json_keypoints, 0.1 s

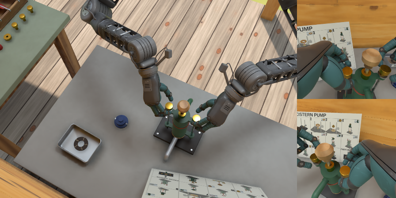R 558 32 232, -8 54 -84, 100 6 -6, 36, tips 15 21 124, 23 72 125, 6 73 125, -10 41 66. L 569 140 235, 7 -57 -82, -100 -6 -5, 36, tips 15 -21 124, 24 -72 125, 6 -73 125, -10 -41 66. Base. Camera 984 139 1174, -41 -17 -90, -34 94 -3
{"right": {"points": [568.1, -32.4, 333.0, 530.2, 30.4, 234.0, 586.0, 33.7, 230.5], "thumb": [15.1, 21.2, 124.1], "index": [23.3, 72.0, 125.0], "middle": [6.0, 72.6, 125.1], "ring": [-10.2, 40.6, 65.6]}, "left": {"points": [559.8, 207.8, 333.0, 540.6, 138.1, 233.2, 596.7, 141.6, 235.8], "thumb": [14.5, -21.3, 124.3], "index": [24.0, -72.4, 125.4], "middle": [5.9, -72.7, 125.4], "ring": [-9.9, -40.5, 65.8]}, "base": [0.0, 0.0, 0.000]}

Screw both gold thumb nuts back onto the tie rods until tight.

{"right": {"points": [576.6, -42.9, 324.2, 530.5, 27.4, 234.1, 585.9, 36.4, 230.4], "thumb": [15.2, 21.0, 124.1], "index": [23.3, 71.4, 125.0], "middle": [6.0, 72.7, 125.1], "ring": [-10.2, 40.6, 65.7]}, "left": {"points": [552.4, 220.9, 321.5, 540.1, 137.0, 232.0, 596.4, 144.9, 234.9], "thumb": [14.6, -21.1, 124.3], "index": [23.9, -72.5, 125.4], "middle": [5.6, -73.2, 125.4], "ring": [-9.9, -40.5, 65.9]}}
